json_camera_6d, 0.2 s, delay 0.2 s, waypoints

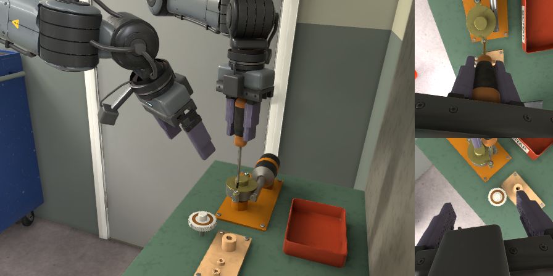R -34 3 643, 37 68 63, 61 34 -72, 94. L 64 -14 688, -4 92 40, 76 28 -58, 28. Base. Camera 461, 5 -92 -40
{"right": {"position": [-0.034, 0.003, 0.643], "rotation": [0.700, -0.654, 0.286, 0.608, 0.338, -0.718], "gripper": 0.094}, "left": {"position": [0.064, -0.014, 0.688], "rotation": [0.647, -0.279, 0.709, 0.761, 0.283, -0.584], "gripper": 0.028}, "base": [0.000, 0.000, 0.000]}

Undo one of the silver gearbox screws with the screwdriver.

{"right": {"position": [-0.034, 0.003, 0.642], "rotation": [0.697, -0.660, 0.281, 0.609, 0.337, -0.718], "gripper": 0.093}, "left": {"position": [0.064, -0.013, 0.687], "rotation": [0.997, 0.012, 0.076, 0.065, 0.398, -0.915], "gripper": 0.000}, "base": [0.000, 0.000, -0.001]}
